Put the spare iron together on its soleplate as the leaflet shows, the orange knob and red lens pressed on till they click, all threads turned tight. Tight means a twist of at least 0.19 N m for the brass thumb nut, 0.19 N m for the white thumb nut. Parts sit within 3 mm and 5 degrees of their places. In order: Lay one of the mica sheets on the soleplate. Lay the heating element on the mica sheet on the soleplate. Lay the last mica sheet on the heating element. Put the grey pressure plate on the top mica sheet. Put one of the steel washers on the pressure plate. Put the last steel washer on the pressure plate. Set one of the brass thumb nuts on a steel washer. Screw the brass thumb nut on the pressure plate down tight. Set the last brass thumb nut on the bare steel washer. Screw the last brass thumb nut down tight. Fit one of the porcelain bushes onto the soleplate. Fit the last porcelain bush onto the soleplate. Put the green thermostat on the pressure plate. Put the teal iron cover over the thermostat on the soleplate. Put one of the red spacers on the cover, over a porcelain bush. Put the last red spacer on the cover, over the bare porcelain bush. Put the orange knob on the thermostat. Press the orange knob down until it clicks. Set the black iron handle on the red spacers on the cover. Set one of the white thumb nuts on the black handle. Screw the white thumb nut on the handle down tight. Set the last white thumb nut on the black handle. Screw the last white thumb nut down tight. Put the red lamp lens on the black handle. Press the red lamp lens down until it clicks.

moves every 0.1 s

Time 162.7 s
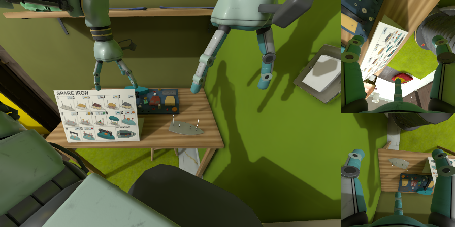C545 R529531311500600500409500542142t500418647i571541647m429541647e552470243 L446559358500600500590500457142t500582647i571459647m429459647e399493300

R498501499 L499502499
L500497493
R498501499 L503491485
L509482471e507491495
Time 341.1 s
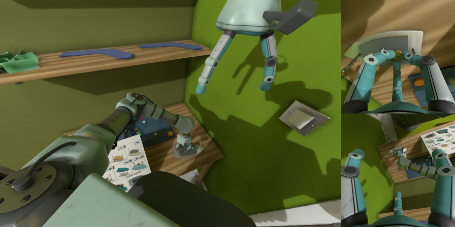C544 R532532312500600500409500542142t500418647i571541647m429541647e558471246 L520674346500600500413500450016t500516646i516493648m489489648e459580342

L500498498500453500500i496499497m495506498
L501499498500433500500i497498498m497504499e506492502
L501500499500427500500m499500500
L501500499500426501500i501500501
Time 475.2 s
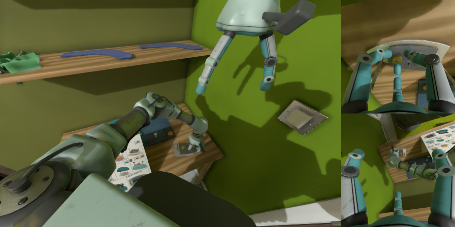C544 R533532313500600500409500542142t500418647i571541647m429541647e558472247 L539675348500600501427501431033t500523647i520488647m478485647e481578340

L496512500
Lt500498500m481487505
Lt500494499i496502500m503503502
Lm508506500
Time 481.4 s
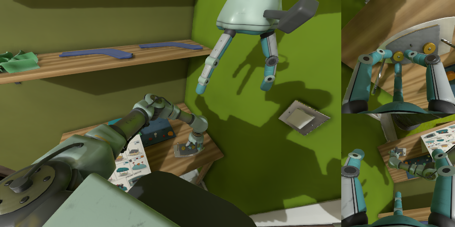C544 R532532312500600500409500542142t500418647i571541647m429541647e557471245 L539675348500600500406500465030t500523646i520488647m480488647e479580339

L500509499500456500500e508499498
L500508499500461500500
L500504499501478500500
hold
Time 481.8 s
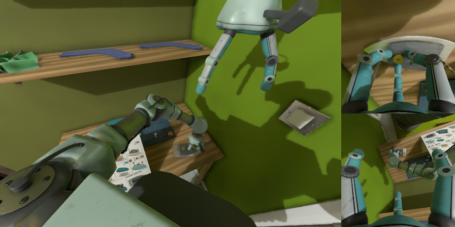C544 R532532312500600500409500542142t500418647i571541647m429541647e557471245 L539677348500600500427500431030t500523646i520488647m480488647e481580338

hold
L499501499500500500500
Lt500496500i496502500m504502500
Lt500495500i496503500m505503500
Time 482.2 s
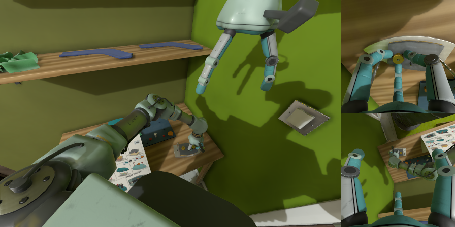C544 R532532312500600500409500542142t500418647i571541647m429541647e557471245 L539677348500600500428500431027t500521647i518489647m481489647e481580338

L500500499t500495500i496503500
Lt500499500i498501499m502501499
Lt500495497i493504496m508505495
Lt500491495i488507493m513508492
Lt500490495i487508493m514508492
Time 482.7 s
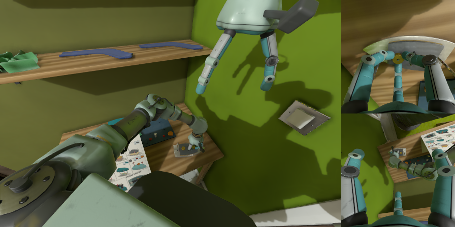C544 R532532312500600500409500542142t500418647i571541647m429541647e557471245 L539677348500600500428500431019t500517646i515491645m484491646e481580338

L500502498500502500500
L500504498500505500500i488507494
L500504498500514500500
L500504498500523500500t500490495i488507493m515508492
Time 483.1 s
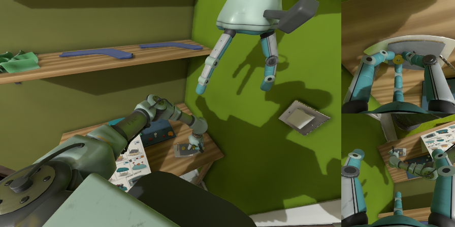C544 R532532312500600500409500542142t500418647i571541647m429541647e557471246 L539678348500600500421500438019t500517645i514491645m484491646e481580338

L500504498500532500500t500488494i486508492m517509491
L500503499500534500500t500487494i484510491m519510490
L500503499500525500500t500486493i484510490m520510489
hold
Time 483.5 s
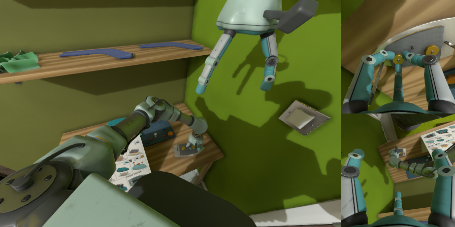C544 R532532312500600500409500542142t500418647i571541647m429541647e558471246 L539678348500600500405500468018t500517645i514492645m484492645e480582338

L500503498500504500500
hold
hold
L500503498500512500500
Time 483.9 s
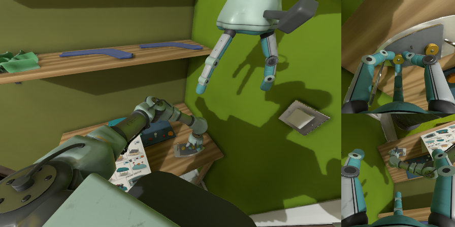C544 R532532312500600500409500542142t500418647i571541647m429541647e558471246 L539678348500600500405500470018t500517645i514492645m484492645e480582338

L500503498500523500500
L500504498500533500500
L500504498500533500500
L500503498500524500500
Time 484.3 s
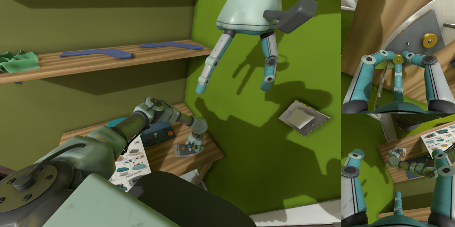C544 R532532312500600500409500542142t500418647i571541647m429541647e558471246 L539678349500600500400500505018t500517645i514492645m484492645e480583338

hold
hold
hold
L500503498500511500500e503499499
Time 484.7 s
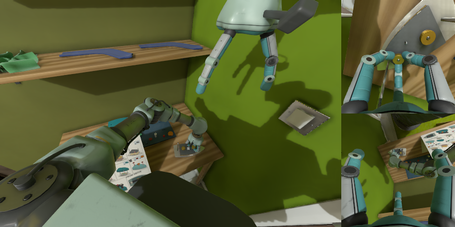C544 R532532312500600500409500542142t500418647i571541647m429541647e557471246 L539678348500600500401500511018t500517645i514492645m484492645e479584337

L500504499500522500500
L500504499500530500500
L500504498500530500500
L500503498500521500500
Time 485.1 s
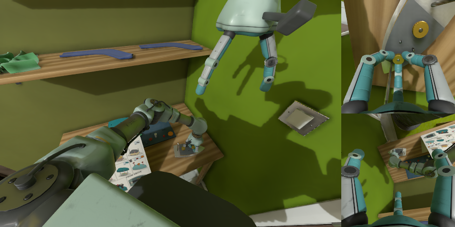C544 R532532312500600500409500542142t500418647i571541647m429541647e558471246 L539678349500600500409500542018t500517645i514492645m484492645e479585337

hold
L500504498500504500500
hold
hold
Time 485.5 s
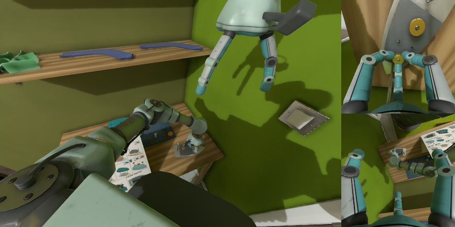C544 R532532312500600500409500542142t500418647i571541647m429541647e558471246 L539678349500600501412500548018t500517645i515492645m485492645e479585337

L500502498500497500500t500489495i488508494m514507493
L500501498499491500500t500496498i496503498m505503498
L500497498499472500500t500501500i500499500m499500500
L500492498500453500500t500502500i501498500m498499500
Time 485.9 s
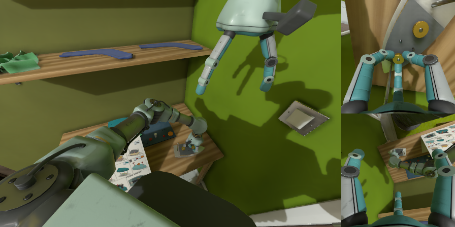C544 R532532312500600500409500542142t500418647i571541647m429541647e557471246 L539678348500600500405500531022t500519646i516492645m483490646e479584337

L500489498500439500500i501498500e504483505
L500488499500434500500
L500493499500433500500
L500497499500437500500t500502500i502499500m499499500
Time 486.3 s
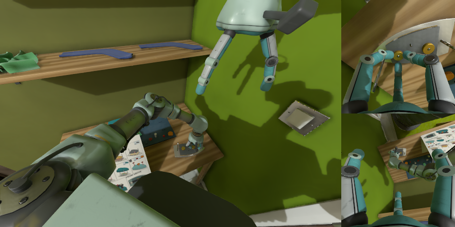C544 R532532312500600500409500542142t500418647i571541647m429541647e557471245 L539674348500600500410500456024t500520646i517490645m482490646e479579339

L500500499500455500500t500502501i502499501m498499501
Lt500502501i502498501
Lt500502501i502499501
L500501499500499500500m499499500
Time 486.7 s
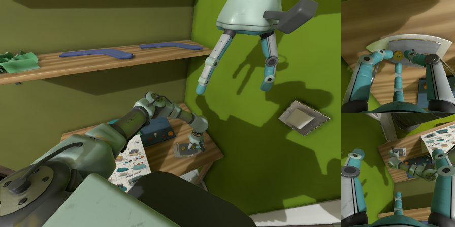C544 R532532312500600500409500542142t500418647i571541647m429541647e557471245 L539674348500600500427500431029t500523647i519489646m481489646e480578339

hold
L500501498500499500500
L500502498500497500500
L500504499500495500500
L499508499500498500500
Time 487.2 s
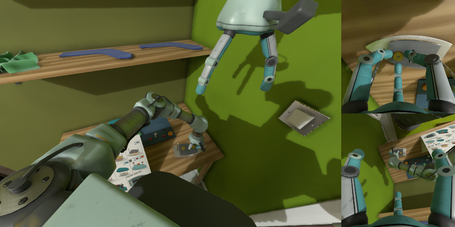C544 R532532312500600500409500542142t500418647i571541647m429541647e557471246 L539675348500600500430500428030t500523647i519489646m480489646e480578339

L499510499500503500500
L499509499
hold
hold
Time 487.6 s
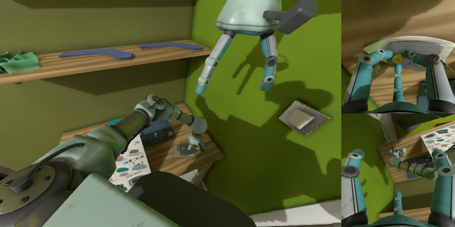C544 R532532312500600500409500542142t500418647i571541647m429541647e557471245 L539677348500600500428500431030t500523647i519489646m480489646e481580338

L500500498
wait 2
L500500499
L501501499
hold
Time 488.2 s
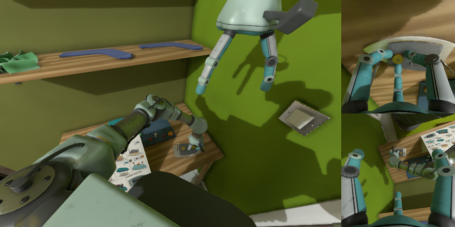C544 R532532312500600500409500542142t500418647i571541647m429541647e557471245 L539677348500600500428500431030t500523647i519489646m480489646e481580338

hold
hold
Lt500496500i497502500m503502500
Lt500495500i496502500m504502500
Lt500495500i496502500m504502500
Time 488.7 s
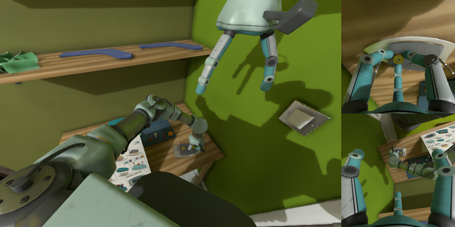C544 R532532312500600500409500542142t500418647i571541647m429541647e557471245 L539677348500600500428500431025t500520647i518490647m482489647e481580338

Lt500499499i498501499m502501499
Lt500494497i493504496m508505496
Lt500492496i491505495m510506494
Li491505495m511507494
L500502498500502500500t500491496i489506495m513508494
L500505498500506500500t500489495i487507493m514509492
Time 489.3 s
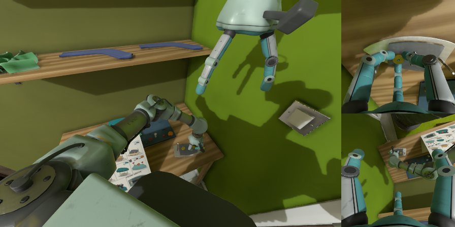C544 R532532312500600500409500542142t500418647i571541647m429541647e557471245 L539678348500600500427500431020t500518646i514492645m484490646e481581338

L500505498500514500500
L500504498500523500500t500488495i487507493m516509492
L500504499500531500500t500487493i486509491m518509490e501503499
L500504499500534500500t500485492i484510490m521510488
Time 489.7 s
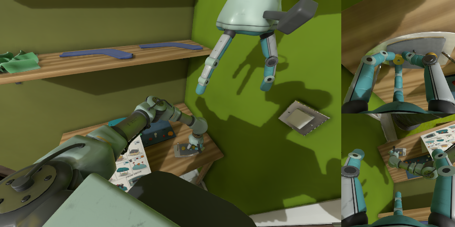C544 R532532312500600500409500542142t500418647i571541647m429541647e558471246 L539678348500600500414500450019t500517646i513492644m483491645e481582338

L500503499500525500500t500484492i483511490m522511488
hold
L500503499m521510488
hold
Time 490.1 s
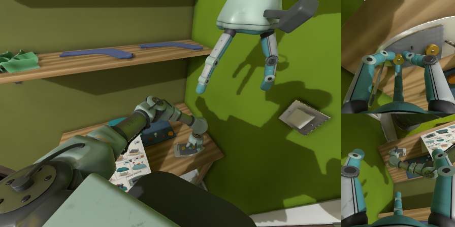C544 R532531312500600500409500542142t500418647i571541647m429541647e558471246 L539678348500600500405500469018t500517645i513492644m483492645e481582338

hold
L500503499501512500500
L500503499501524500500
L500503499500533500500
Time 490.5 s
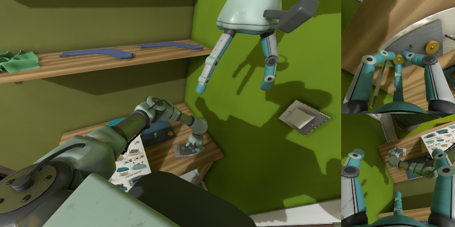C544 R532532312500600500409500542142t500418647i571541647m429541647e558471246 L539678348500600500401500485018t500517645i513492645m483492645e480582338

L500503499500533500500
L500503499500523500500
L500503499500513500500
hold
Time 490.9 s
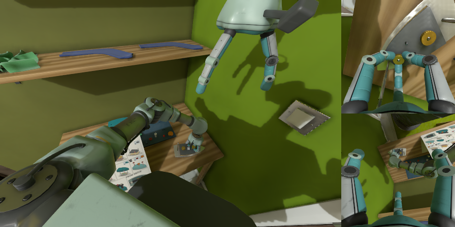C544 R532531312500600500409500542142t500418647i571541647m429541647e558471246 L539678348500600500401500511018t500517645i513492645m484492645e480583338

L501503499500501500500
hold
hold
L501503499500511500500
L501503499500521500500
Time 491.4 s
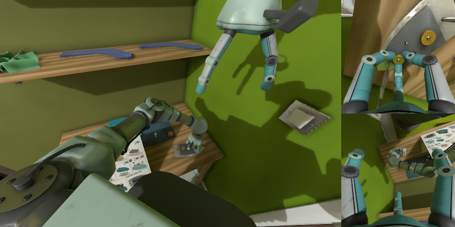C544 R532531312500600500409500542142t500418647i571541647m429541647e558471246 L539678348500600500401500513018t500517645i514492645m484492645e480584338

L501503499500530500500i484511490
L501503499500530500500e501502498
L501503499500522500500
hold
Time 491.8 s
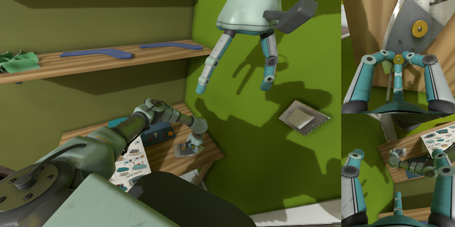C544 R532532312500600500409500542142t500418647i571541647m429541647e558471246 L539678348500600500411500545018t500518646i514493645m484491645e480585337

hold
hold
L501503498500498499500t500487494i486508492m515507492
L501502498500492499500t500496498i495503498m505503498
